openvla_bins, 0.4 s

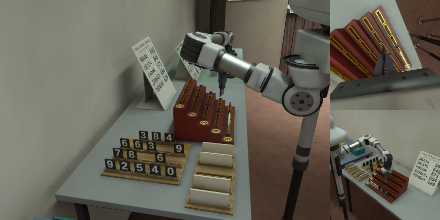R 274 -116 1342, 4 91 42, 84 20 -50, 5. Base. Camera 664, -4 -90 -43

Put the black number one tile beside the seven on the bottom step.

168 130 188 126 82 105 0 128 128 128
